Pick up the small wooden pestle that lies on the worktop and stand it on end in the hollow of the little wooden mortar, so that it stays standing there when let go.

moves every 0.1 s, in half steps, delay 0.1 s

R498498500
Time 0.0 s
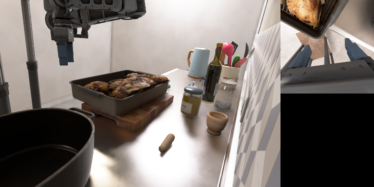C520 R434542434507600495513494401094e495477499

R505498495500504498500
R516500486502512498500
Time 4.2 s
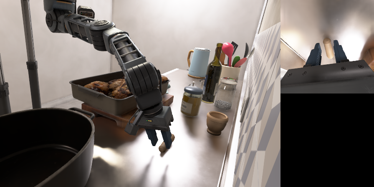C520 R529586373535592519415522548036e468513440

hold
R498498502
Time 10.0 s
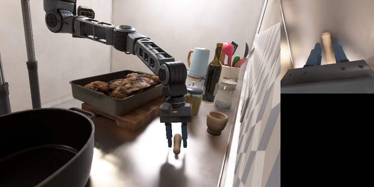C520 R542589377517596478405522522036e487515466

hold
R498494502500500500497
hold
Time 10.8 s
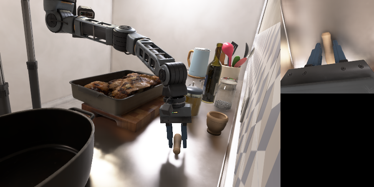C520 R543589377517596478405522521033e487515466

R498494502500500498497
hold
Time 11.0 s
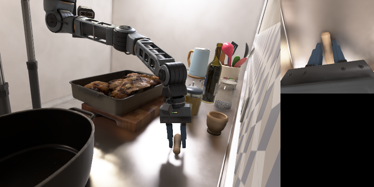C520 R542590377517596478405522521030e487515466

R498496500500498500497
hold
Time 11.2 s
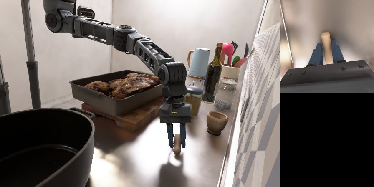C520 R543589377518596478405523521027e487515466

R496496501500500500497
hold
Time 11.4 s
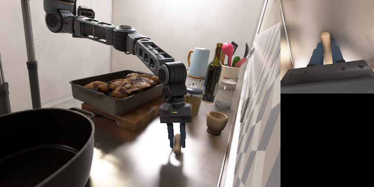C520 R543589377518596479405522521026e487515466

hold
R499490504500504500500
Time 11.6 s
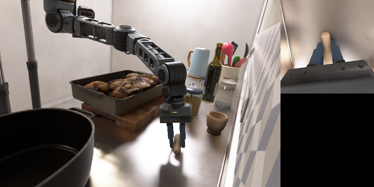C520 R542589377518596479405522521025e487515466

R500478512500510502500
R504468530502524502500
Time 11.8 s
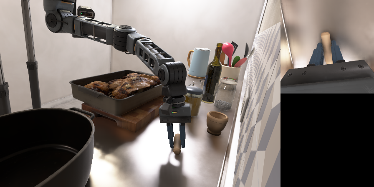C520 R542589377518596478405522522025e487514466

R505468550504542503500
R507476566505556505500
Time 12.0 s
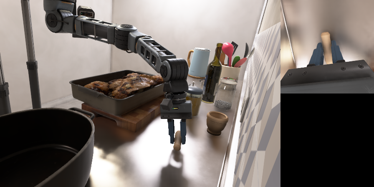C520 R543586380515596478407521529025e489513469

R508490576503564508500
R505506572503562506500
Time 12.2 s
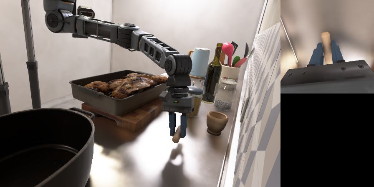C520 R544584387509597477414519548025e491512476

R504520558501552504500
R501526540501536504500
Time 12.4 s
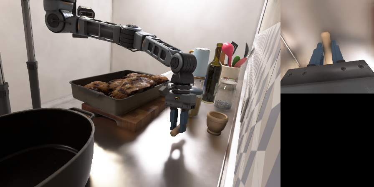C520 R545585395501597477427517566025e493513481

R501520522500518502500
R499510508500506500500
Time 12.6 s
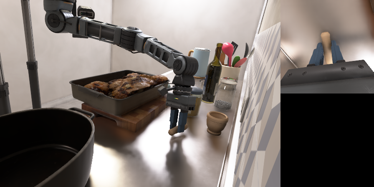C520 R545588399497597477437516576025e494516484

hold
hold
